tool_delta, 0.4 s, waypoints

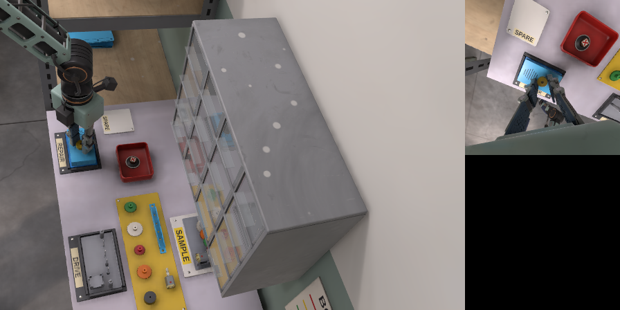R -145 1005 660, 0 100 1, 85 0 -53, 24. Base. Camera 1059, 19 81 55, 97 -22 0

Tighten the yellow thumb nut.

R501501500500500565476 B500500500
